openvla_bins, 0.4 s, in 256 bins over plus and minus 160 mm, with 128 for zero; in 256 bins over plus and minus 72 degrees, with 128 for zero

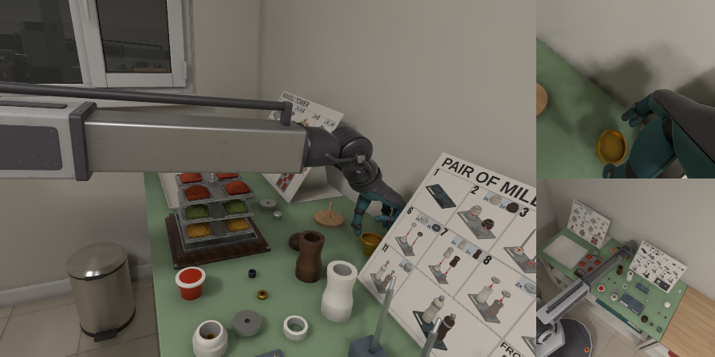R 238 110 733, -5 91 40, 93 -10 34, 65, tips 15 8 122, 24 88 123, 6 88 123, -8 31 78, -18 33 70. Base. Camera 452, 4 -92 -40

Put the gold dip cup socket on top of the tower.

127 144 135 128 128 128 179 128 128 128 128 128 128 128 128 128 128 128 128 128 128 128 128 128 128
